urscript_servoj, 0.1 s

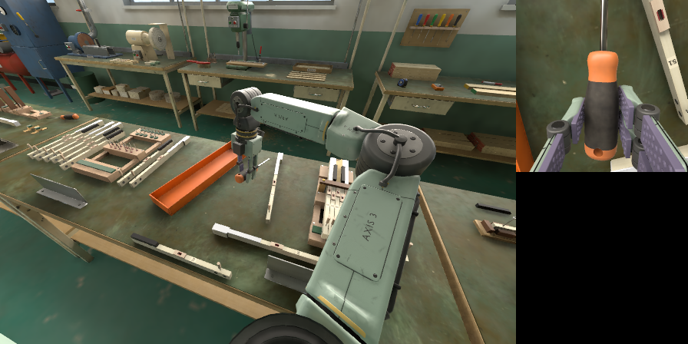R joints 22 110 -91 92 -66 88 86, 690 239 100, -7 3 -100, -28 -96 0, 32. Torso joints 602. Base. Camera 235 29 540, 71 26 -66, 34 -94 0
servoj([0.3841, 1.9193, -1.5854, 1.6097, -1.1436, 1.5446, 1.5035])
rq_move(186)
set_torso([0.602])
set_base([0.000, 0.000, 0.0000])

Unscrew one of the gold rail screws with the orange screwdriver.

servoj([0.4870, 1.9132, -1.5535, 1.6201, -1.1338, 1.5317, 1.9258])
rq_move(197)
